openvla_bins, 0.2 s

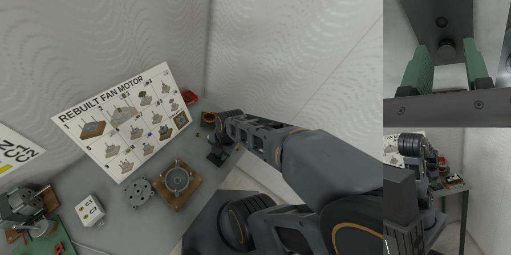R 114 99 569, 0 61 79, 74 53 -41, 38. Base. Camera 551, 0 -62 -79

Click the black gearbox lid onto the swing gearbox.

130 130 136 128 128 128 103 128 128 128
